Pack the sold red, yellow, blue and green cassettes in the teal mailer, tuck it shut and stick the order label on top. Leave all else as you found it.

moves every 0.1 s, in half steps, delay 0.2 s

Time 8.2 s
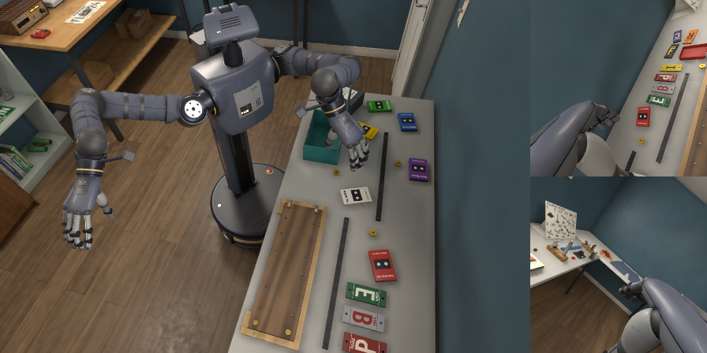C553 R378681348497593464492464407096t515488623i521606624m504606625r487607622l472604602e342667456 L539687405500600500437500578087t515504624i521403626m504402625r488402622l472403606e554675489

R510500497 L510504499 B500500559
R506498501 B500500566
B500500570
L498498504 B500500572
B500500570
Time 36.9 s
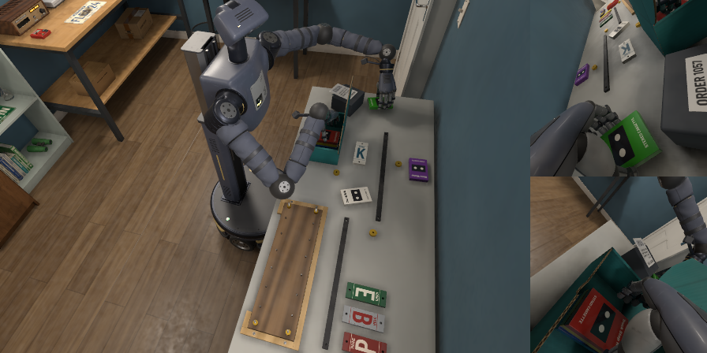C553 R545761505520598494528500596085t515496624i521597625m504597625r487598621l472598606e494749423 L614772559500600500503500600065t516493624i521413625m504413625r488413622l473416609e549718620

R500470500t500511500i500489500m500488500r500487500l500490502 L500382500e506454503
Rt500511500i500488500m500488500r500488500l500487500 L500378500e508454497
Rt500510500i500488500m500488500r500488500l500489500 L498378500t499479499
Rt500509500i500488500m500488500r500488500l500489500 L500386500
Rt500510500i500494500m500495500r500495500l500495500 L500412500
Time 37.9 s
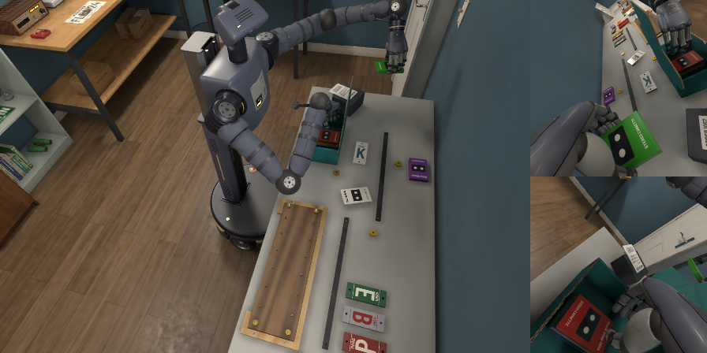C553 R545751505520598494528500596026t515526624i521566625m504567625r488568621l472570609e499743423 L614724559500600500503500600065t515493625i521413625m504413625r488413622l473416609e553700618

Rt500501500i500501500m500500499 B499500500
Rt500496501i500503500m500501500 B493500499
Rm500501501 B481500498
B467500497
B455500496
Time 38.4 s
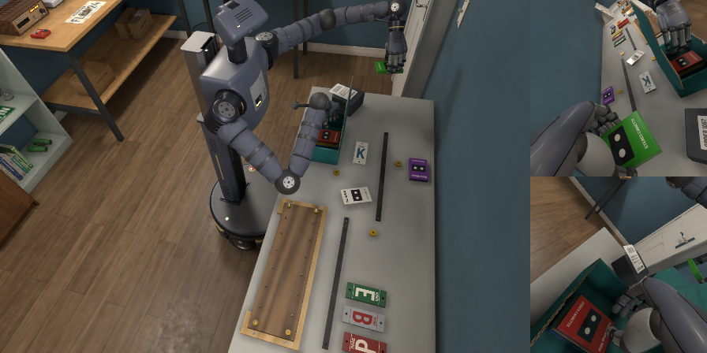C553 R543752505519598494528500596022t515529624i521566625m504566625r488567621l472569609e498743424 L613725559499600500503500600065t515493625i521413625m504413625r488413622l473416609e552700618

B446500495
B442500494
Lt501479498i499511500 B441500493
B443500494
B448500495
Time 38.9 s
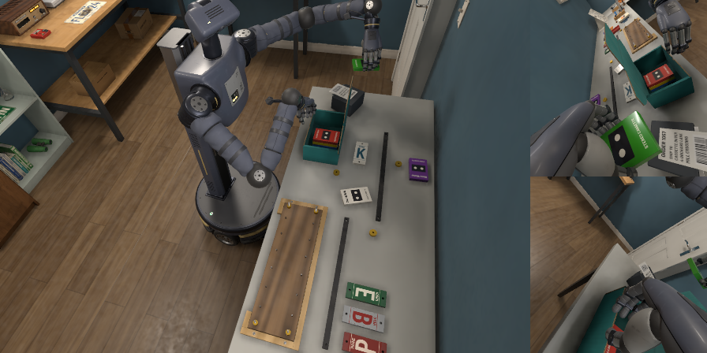C553 R517751514520598494529500596024t515528624i521566625m504567626r488567621l472569609e473743432 L587724567500600500505500600065t515493625i521413625m504413625r488413622l473416609e530700626

B457500496
B468500496
B481500498
hold
hold
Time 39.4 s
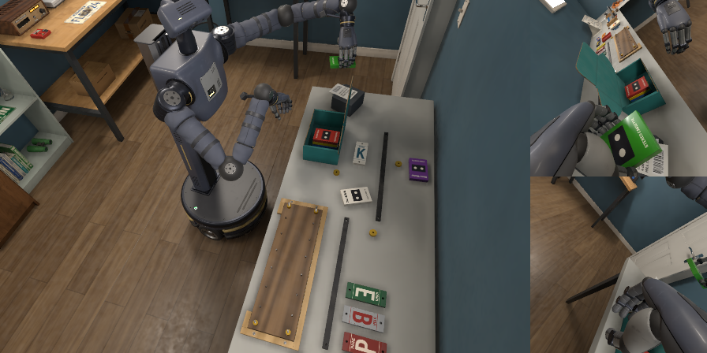C553 R494751522520598493531500595024t515528624i521566625m504567626r488567621l472569609e447743441 L565723573500600500506500600065t515493625i521413625m504413625r488413622l473416609e507700634

hold
hold
hold
hold
hold
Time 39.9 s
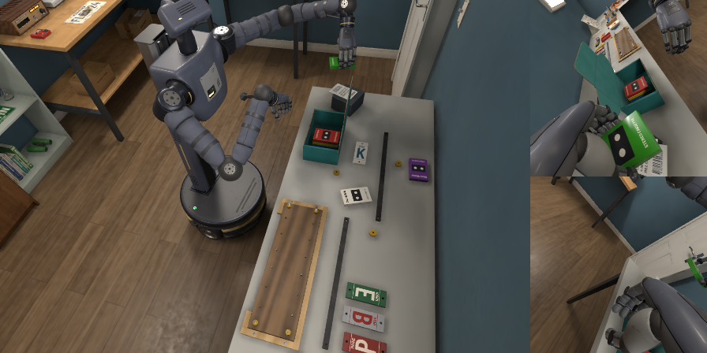C553 R494751521519598493531500595024t515528624i521566625m504567626r488567621l472569609e446743442 L565724573500600500507500600065t515493625i521413625m504413625r488413622l473416609e506700634

hold
hold
L498498500
L495498493
L486500478500502500500
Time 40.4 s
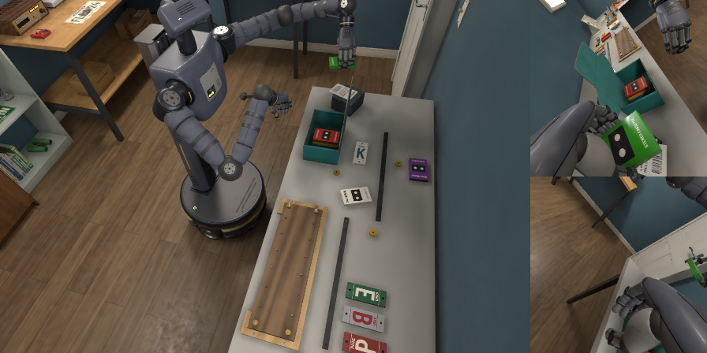C553 R494751521519598493531500595024t515528624i521566625m504567626r488567621l472569609e446743442 L565724573500600500506500600065t515493625i521413625m504413625r488413622l473416609e506700634

L472502457500504500500
L459504429500506500500
L453512407500508500500
L458528395500510500500e520508464
L467542390500510500500t499480498i500512500e523512452
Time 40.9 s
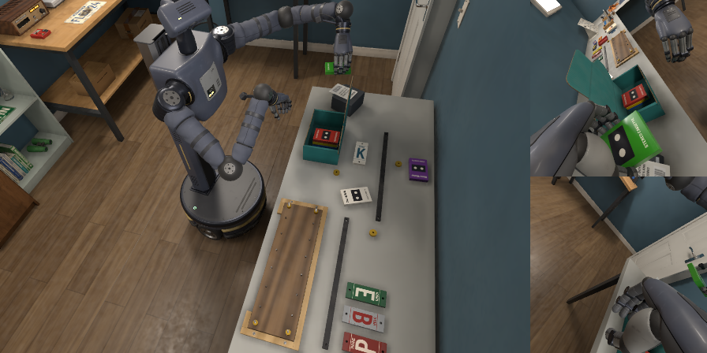C553 R494751522519598493531500595024t515528624i521566625m504567626r488567621l472569609e446743442 L558725561500600500510500600065t515493625i521413625m504413625r488413622l473416609e506701633

L473546389500510500500e526514440
L475550389500510500500
L477550389498510500500
L477548391498510500500
L478548395500510500500
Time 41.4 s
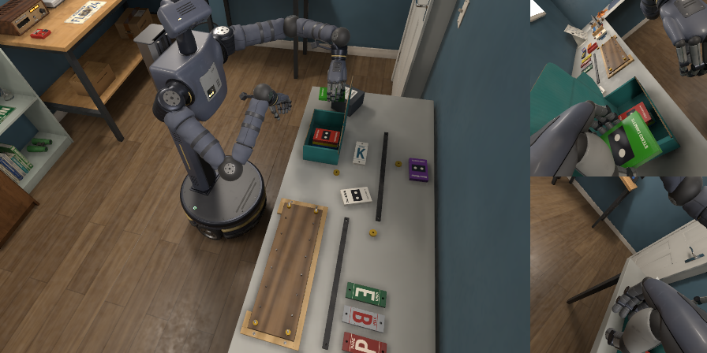C553 R494751521519598493531500595024t515528624i521566625m504567626r488567621l472569609e446743442 L550737531500600501520499598065t514493625i521413626m504413625r488413622l473416609e513705618

L479542407500508498500e509514429
L485530432498506498500e505506448
L492516461
L495506485
L498500498
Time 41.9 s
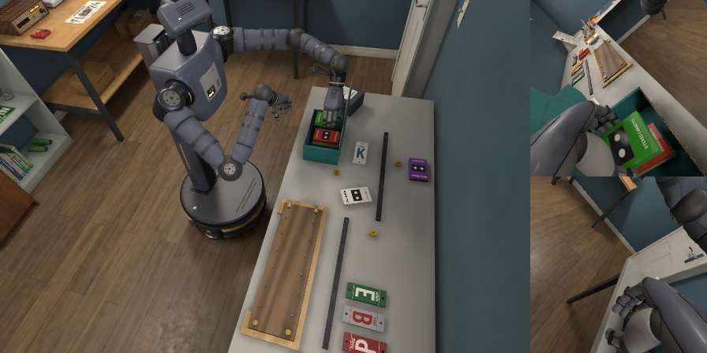C553 R494751521519598494531500595024t515528624i521566625m504567626r488567621l472569609e446743442 L545748506500600500527500596065t514493625i521413626m504413625r488413622l473416609e517710598

hold
hold
hold
L500512498
L498528496500502500500
L498548496
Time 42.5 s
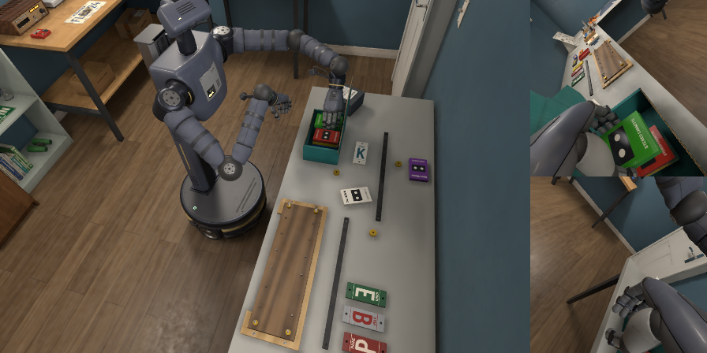C553 R494751521519598493531500595024t515528624i521566625m504567626r488567621l472569609e446743442 L545749505500600500527500596065t514493625i521413626m504413625r488413622l473416609e517710597

L500560496
L500558498
L500546500t501484499i500509500m500504500r500502500
L498530500t500495500i500503500m500502500r500501500
L498518500t500501500i500499500m500499500r500499500l500499500
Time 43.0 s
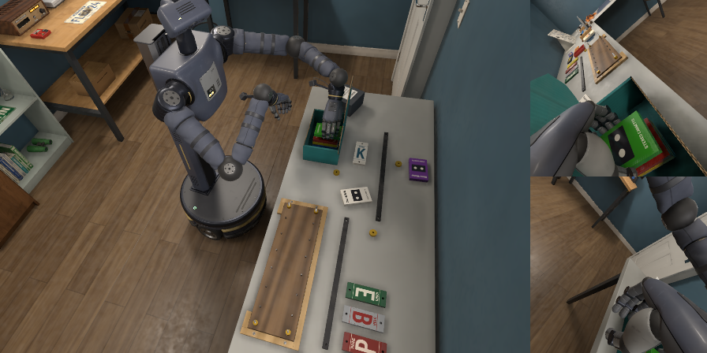C553 R494751521519598493531500595024t515528624i521566625m504567626r488567621l472569609e446743442 L545763504500600500528500596065t514493625i521413626m504413625r488413622l473416609e516717595

Lt500502500i500498500m500498500r500498500l500497500
Lt500503500i500497500m500496500r500496500l500496500
Lt500504500i500496500m500496500r500495500l501498500
Lt500508500i500492500m500492500r500492500l500489496
L500500500m500494500
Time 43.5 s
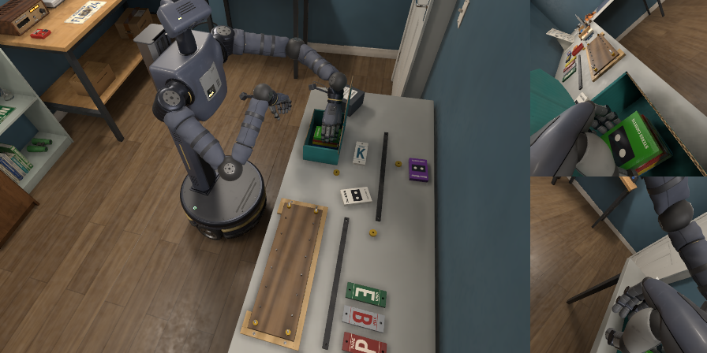C553 R494751521519598493531500595024t515528624i521566625m504567626r488567621l472569609e446743442 L544766504500600500528500596072t515497625i521410626m504409625r487409622l473412609e515719595

hold
R500498498500502500500 L500498500
R509490487504510502500 L500490500
R519478470508520503500 L500478500
R536462447514534505500 L500454502500498500500e505472507
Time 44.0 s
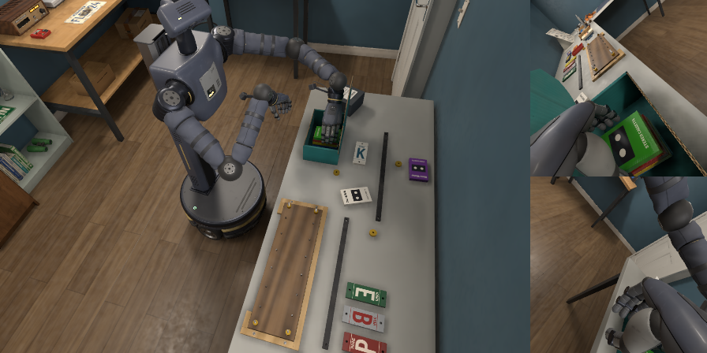C553 R494751521519598494532500595024t515528624i521566625m504567626r488567621l472569609e446743442 L544766505500600500528500596086t514504625i521403626m504403625r487403622l472402606e515719595

R547450428517548510500 L499432508500494502500t500497500i500503500m500504500r500503500l500513504
R557444417519556510500 L501422526497480506500t500489500i500511500m500512500r500511500l500522504
R565444416521558510500 L503420549495464508500t500489500i500511500m500512500
R573450419521558512500 L505424571495448512500t500490500i500510500m500512500r500511499l500512500
R580456422521560512500 L505430585492438515500t500490500i500511500m500512500r500511500l500509500e477468608
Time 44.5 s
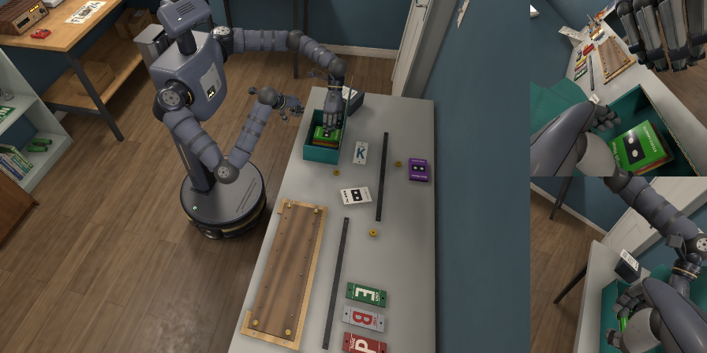C553 R506739504511599503568491573024t515528624i521566625m504567626r488567621l472569609e443739436 L545750508498600498517502599071t515497625i521411626m504411625r487410622l472420610e516713600

R586462424521560510500 L507434589490434515500t500490500i500511500m500512500r500512500l500504500e469466607
R588464427519560510500 L505434587492432515500t500490500i500512500m500512500r500512500l500504500e464470595
R590466427519560510500 L510436581492432517500t500490500m500505500r500511500l500502500e464470581
R590468427519558510500 L519442570492434517500t500490500i500507500m500505500r500505500e465470563
R588470429519556508500 L542454542492434515500t501498499i500504499r500503500
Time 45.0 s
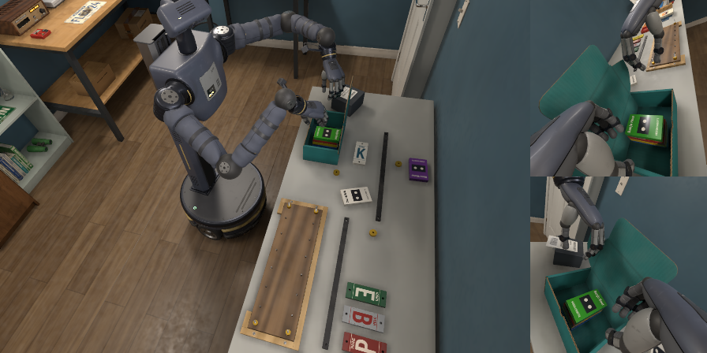C553 R529727483505598519597491522024t515528624i521566625m504567626r488567621l472569609e447732435 L546731531490599487457508590038t515482625i521428626m504430625r487428622l472430609e509704627

R581470434517554508500 L565466513492432515500t501492498i500508498m500505499
R562480448513542507500 L584478488492434515500t500497500i500502500m500501500
R542488466508526503500 L589486475493440513500t500490498i500504499m500501499
R520494484504512500500 L571490477495452510500t500501501i500497501m500499501
R504496498500504500500 L546494485497468506500
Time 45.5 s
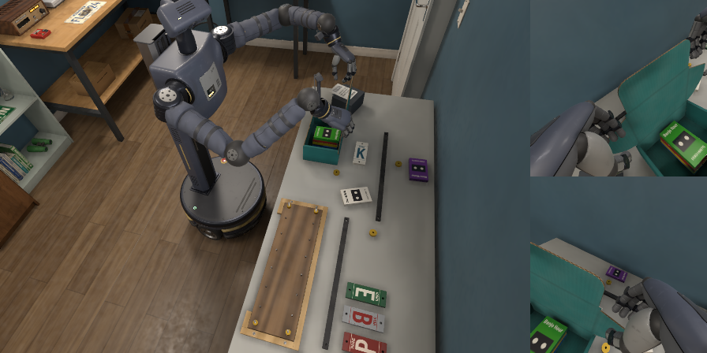C553 R549720466508594532597500475024t515528624i521566625m504567626r487567621l472569609e456720440 L562720537489595471412503547022t515472624i521436625m504434625r487433622l472431609e507698632

L523496492498484504500
hold
hold
hold
hold
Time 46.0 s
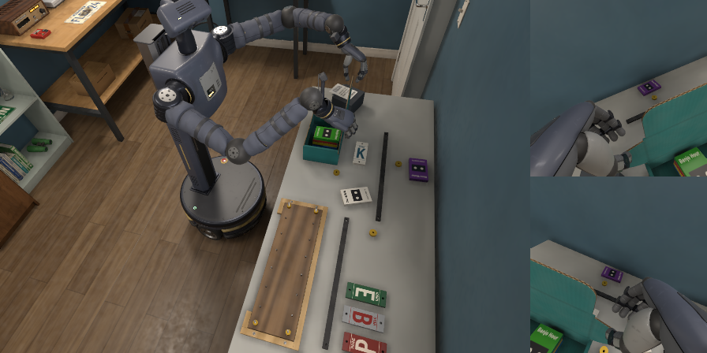C553 R551719466510594533596500472024t515528624i521566625m504567626r487567621l472569609e457719442 L571719534490594467404500528024t515473625i521434626m504433626r487433622l472431609e511697623

hold
R500514500t500503500m500499500r500499500l500499500 L500514500t500499500i500501500m500501500r500501500l500501500
R500530500t500507498i500498499m500498499 L500530500
R500546498t500502500i500499500m500499500 L500546498r500501500e497514508
R500552498t500502501i500498501m500496500r500497500l500495500 L500552498t500495500i500505500m500505500r500504500l500505500e497514508
R500546500i500498501m500496500r500496500l500494500 L500546500t500495500i500506500m500506500r500505500l500506500
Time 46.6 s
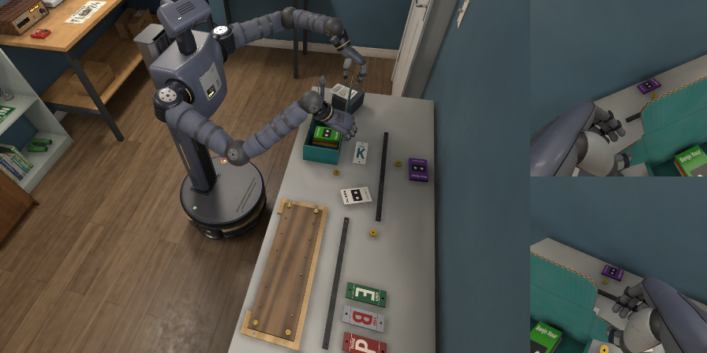C553 R551724465510594533596500472019t515532623i521565625m504565625r488566621l472568609e457721441 L571723534491594467404500528023t515472625i521434626m504434626r488434622l472432609e511698624

R500534500t500503500i500496500m500495500r500496500l500494500 L500534500t500495500i500506500m500506500r500505500l500506500
R500518500t500505500i500494500m500495500r500496500l501494500 L500518500t500495500i500506500m500506500r500505500l500506500
Rt500505500i500495500m500495500r500496500l501494500 Lt500495500i500506500m500506500r500505500l500506500
Rt500505500i500494500m500495500r500496500l500494500 L498500500t500495500i500506500m500507500r500506500l501506500
Rt500505500i500494500m500495500r500496500l500494500 Lt499495499i500506499m500506499r500506500l501505500
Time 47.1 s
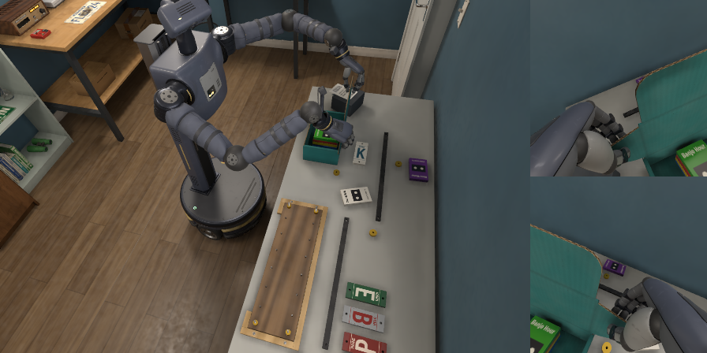C553 R551733465510594533596500472009t515535625i521560626m504559625r488561621l472560610e454727441 L571733534490594467404500528007t516465625i521443626m504443626r487441622l472441610e511702625

Rt500505500i500494500m500495500r500496500 Lt499495500m500502499r500506500
Rt500501500m500499500r500494500l500496500 Lt500496499m500502499r500508500l500506500
Rt500506498i500498499m500499499r500493500 Lt501491496i499505498m501503498
Rt501511495i500496497m500498498 Lt501486494i499507497m501504498r501503499
Rt501514494i500495497m500497498r500498499 Lr501504498
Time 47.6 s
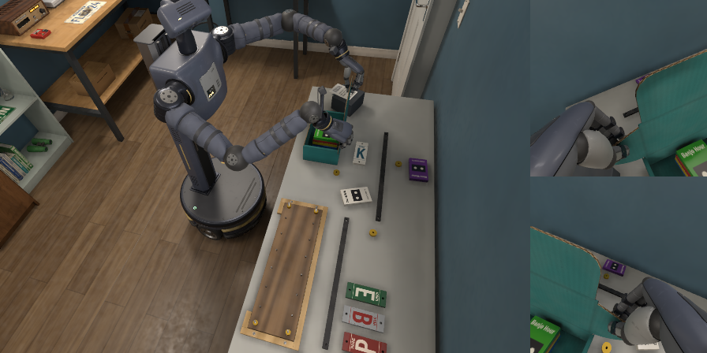C553 R551733465510594533596500472001t515538625i521554626m504554626r487554622l472552610e454727441 L571733534491594467404500528000t515462625i521447626m504447626r487449623l472449610e511702625

Rr501498499 Lt501486495
Ri499493498m500497499 Li500507497r500502499
R498498500500504500500t501513496 L498500500500498500500
R494498501500516500500 L494498501500486500500r501502499
R489500505500530500500r500498499 L488500501500470500500
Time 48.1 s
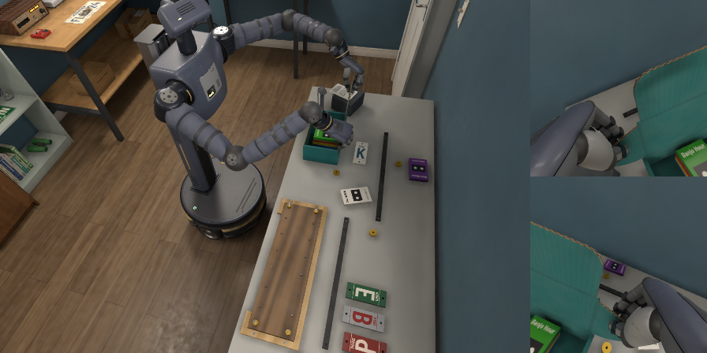C553 R551733465510594532596500472000t515540624i521554625m504553625r488552622l472551610e454727441 L571733534491594467404500528000t516461624i521447625m504448625r487451622l472451610e510702625

R483500510502546500500 L480500500500452500500
R478500514502560500500 L474500499500438500500
R480500518500564500500i500495498l501498499 L472500495500436500500
R482500522500560500500e518492522 L475500491500440500500e516486457
R485500525500554500500e520486522 L475500489500446500500e517484451
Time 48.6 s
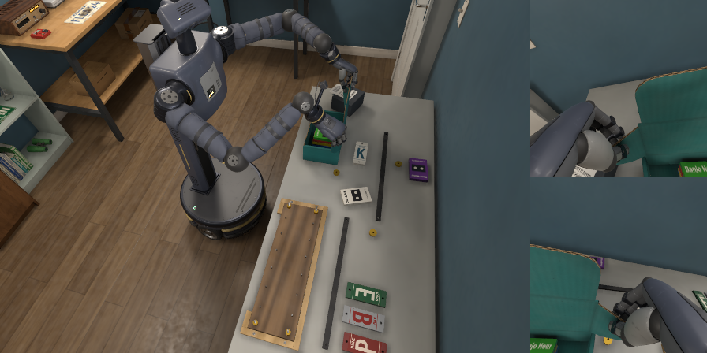C553 R548733467522594527577500437000t515539624i521553625m504553625r487553622l472552610e454730442 L567733534504594466401500488000t516461624i521448625m504448625r488450623l472451610e511701624

R487500525500546498500 L473500485500454500500
R487502529498532496500 L474502483498468496500
R487504531499520494500i499492497l501500500 L472502483497480492500
R485506531497512490500 L470506483495486489500
R483508532495508485500t501510496i500491497 L470508481495490485500t500489496i499510497m500502499r500501499l500500499
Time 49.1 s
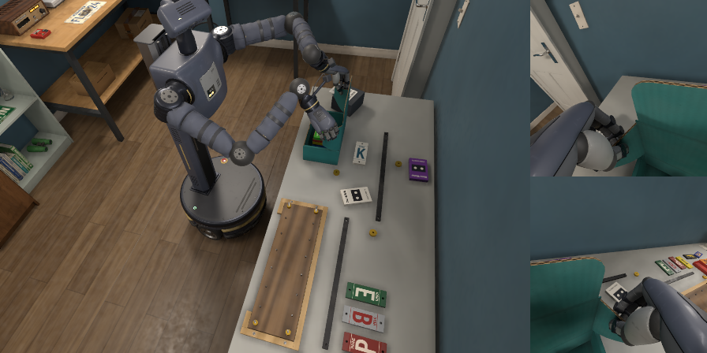C553 R544733472534593514545498411000t515541624i521556626m504553625r488551621l473550609e458730449 L561733531521593470414503449000t516460624i521445626m504448625r488452622l472451610e515698613

R481512530496506481500 L468512483494494481500
R481516530494504477500 L465516484492498477500
R477522528493500471500t497509496m501500500 L465522490491500473500t498491497m500503499
R473528525491498467500t496508497m500499500e479528494 L462530494489500469500e500524502
R470534521490498465500e456546479 L462536498490502465500t495492497e498528502
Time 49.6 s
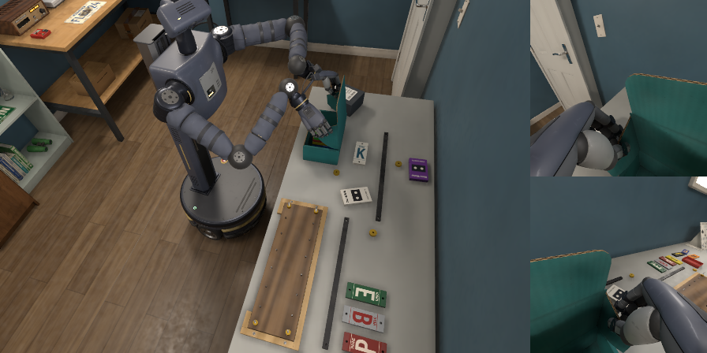C553 R539735478551586506535486407000t519542624i521559627m504551624r488550621l473550609e456737450 L554735529541585467421515441000t519459624i521441627m504450624r488453621l472451609e516701610

R468538519488496461500e447552483 L464540500490504463500e498536498
R470542517488496461500t494509497i499487496e446548482 L466544501490504461500e499542494
R476546516488496461500e449542485 L470548499488504461500t493492497i500514495e495558491
R478548514488496461500e451540489 L474550499488504461500e489578493
R480550514486496460500e454536493 L478552500490504459500e482588496
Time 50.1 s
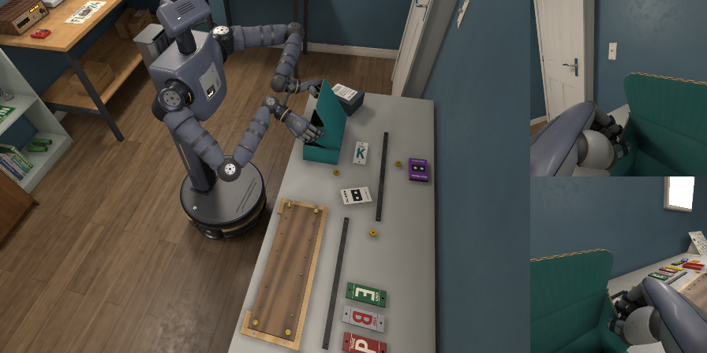C553 R531742481579561497524465410000t519541624i520560627m504550624r488550621l473550609e444749445 L546742531568561460431536437000t520459624i521441627m504452624r488453621l472451609e515710610

R483554512486496458500t494508497e458532498 L480554500490504459500e476590496
R487554511486496460500t495506498i500490497e465528505 L482554498488504461500t494494498i499511497e470586495
R491544509489496469500t498502499i500496499e477522508 L486544497491504467500t498498499i500503499e472570497
R495532510492496477500t500499500i500501500m500501500r500501500l500501500e487514509 L490534497494502475500t500501500i500499500m500499500r500499500l500499500e476552498
R499520506495498487500t500498500i500502500m500502500r500502500l500503500 L496520496497502488500t500502500i500498500m500498500r500498500l500498500e484534500
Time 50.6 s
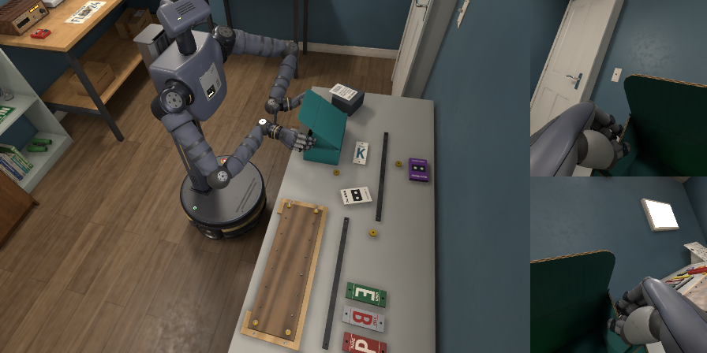C553 R526754483596527493508448415000t518541624i519560627m504550624r488550621l473550609e432758443 L541754532585526454447552432000t519460624i521441627m504452624r488453621l472451609e510732609

R502512504t500496500i500502499m500504500r500502499l500504500 Lt500504500i500498499m500496500r500498499l500496500e489520505
Rt500495500i500502499m500504500r500502499l500505500 Lt500505500i500498499m500496500r500498499l499495500
R502506502t499490500i501505498m500510500r500509500l500513500 L498504498t498509500i500495498m500489500r500488500l499485501
R489498505498498504500t498491500i501502498m500512500r500510500 L488496503504502500500t497507500i500498498m500488500r500488500l500489500e491508509
R473488505494496503500t498494500i502499498m501512500r500510500l500509500 L477488510506502499500t497505500i500500498m500488501r500489500l500492500e486514523
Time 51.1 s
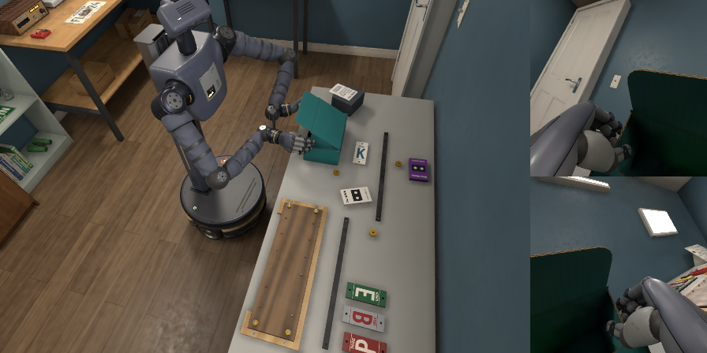C553 R526756483598518493504445416010t518536624i519567627m504555624r487557621l473556609e430760444 L540756532586518453451554432009t519465624i521434627m504446624r487446621l472446609e506740610

R456476500489492509500t498498500i501496499m500504501r500504500 L463476524514506499500t498502500i500502498m500495501r500496500l501495500e481508546
R446470495484490515500i501495499m500499501r500500501 L458468536522510502500i500503499m500499501e477500568
R449468489482488516500r500499500 L464468539524512504500t499500500i500502500r500501500e475490572
R461476486484488515500i500498500r500499500 L475476532522512504500t499500500i500501501e478486562
R481486492489494509500 L486488517e488490537
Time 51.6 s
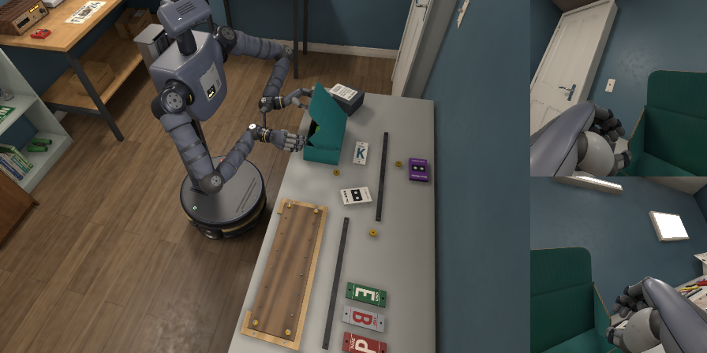C553 R515751483597526497514439422022t516529624i521566625m504566625r487566622l473567609e425757437 L531751538583526451447562442022t516471624i521434624m504434625r487434621l473433609e502742619

L495498506504502500500e495498512
R500502498i500500501
L502500500
R500500500
hold
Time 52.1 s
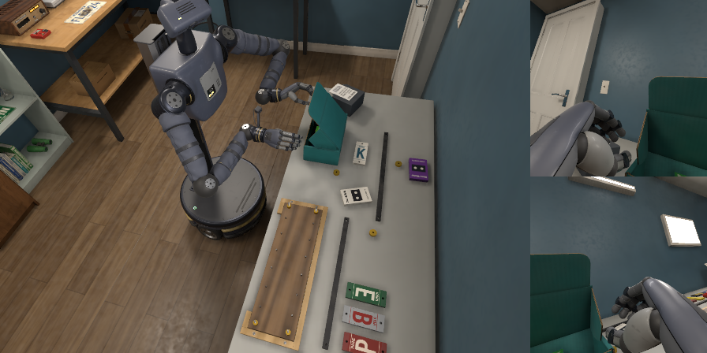C553 R512749482595531499521435427021t515529624i521565625m504565625r488566622l473567609e421753431 L529749541580531450443565450021t515471624i521435625m504435625r487435621l473433609e498740628

R497492508498498504500t500498500i500501500m500501500r500501500l500502500 L503498506
R492480519493496509500 L510490521500502500500e485494533
R492476521491496509500m500501500 L510488523e474502542
R495486514 L505494513e467522529
Le466534517
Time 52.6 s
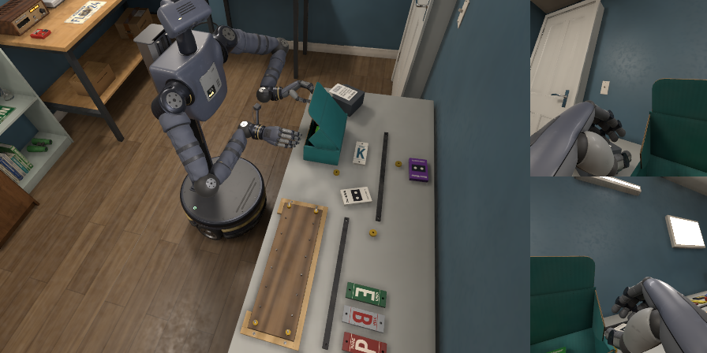C553 R510746484594535500525433430024t515527624i521566626m504566625r487566622l473568609e422753431 L530747544580531449443565450021t515471624i521435625m504435625r487435621l473433609e497739631

Le465538512
Le461540510
Le457542510
Le455542507
Le455540504
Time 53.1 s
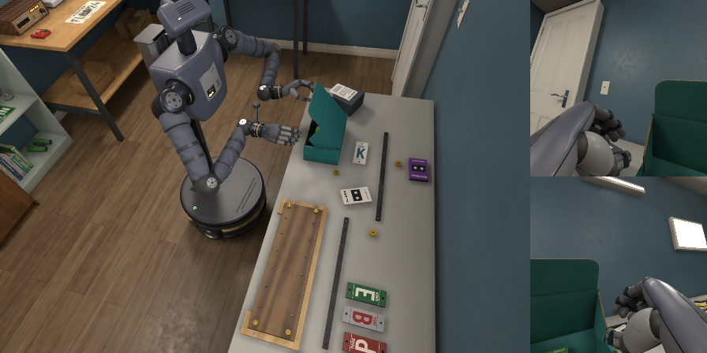C553 R510745485593536500526433431024t515527624i521566626m504566625r487567622l473569609e423752431 L531747544580531449443565451021t515471624i521435625m504435625r487435621l473433609e487747636

Le454538501
Le450540499
R500496504498500502500 L502500502502502498500i500499500e452534501
R489468531487496513500 L523494514510512497500t500496499i500501500m500501500e481488532
R478436562473492525500e562480522 L550488523521522494500t500499500e516432564
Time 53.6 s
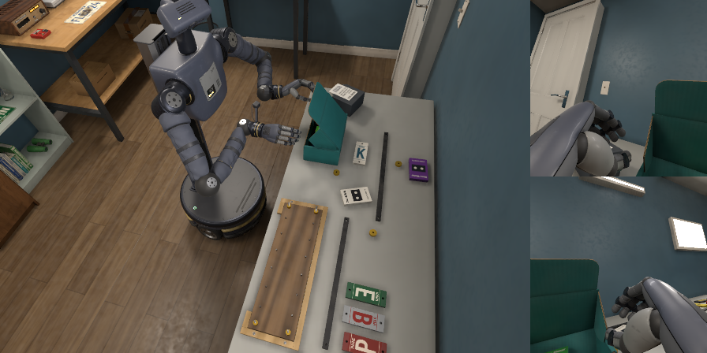C553 R510745485593536500526432431024t515527624i521566626m504566625r487567622l473569609e423752431 L531747544580531449443565451021t515471624i521435625m504435625r487435621l473433609e474758636

R484418577467490533500e591466537 L571490515531534491500t500497500e535402570
R498412574464488537500 L584498501539544488500t500502500e537398556
R526412563462488538500e600458566 L589502493541548488500l500501500e534410540
R553414550462488536500e594444566 L588502489543548488500t500502500
R568424539467488533500e584414547 L586502487543548488500
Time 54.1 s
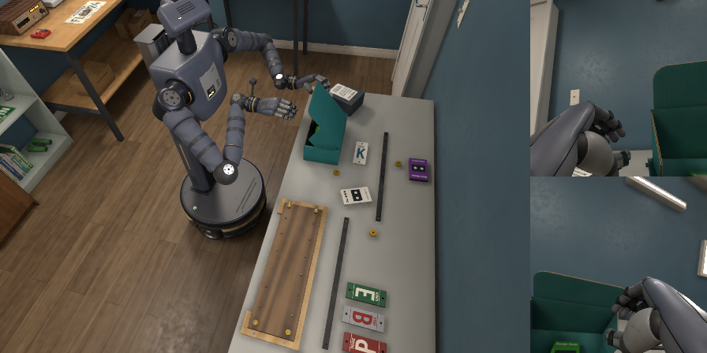C553 R507727502581559494550427454024t515527624i521566626m504566625r487567622l473569609e441745439 L547746546566541437440579488019t515470624i521436625m504436625r487435621l473433609e477742649

R573438532469490529500e567410533 L584502484543548488500
R565472517478494520500 L567502471545548489500
R552508501489496511500t500504500i500495500m500496500r500497500l500497500 L549502451545548489500
R537526492t500506500i500494500m500495500r500495500l500495500 L529500431545550489500e566496428
R523530490i500493500m500495500r500495500l500495500 L515500415543550488500
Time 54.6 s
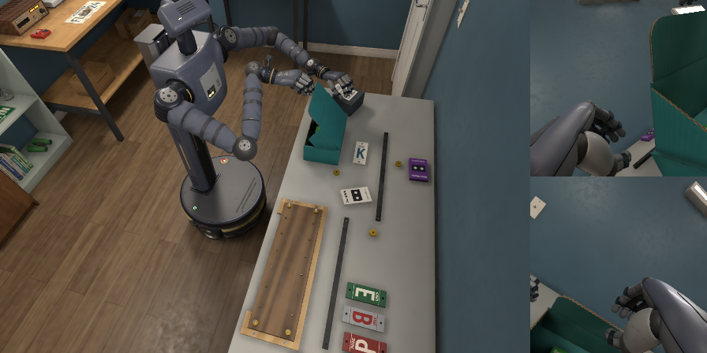C553 R524713510564575482572434478024t515527624i521566626m504566625r487566622l473569609e461727452 L567748540541563434456577547020t515471624i521436625m504436625r487435621l473434609e487732647

R513522493t500505500i500493500m500495500r500495500l500495500 L507502410544548486500
R506510497t500504500i500493500m500495500r500495500l500495500 L505504410544548486500
R502504498500500500500t500504500i500493500m500495500r500495500l500495500 L505502410545548489500
Rt500505500i500494499m500494500r500495500l500495500 L505504412543546488500
Rt499505500m500494500r500495500l500495500 L502510424537540490500
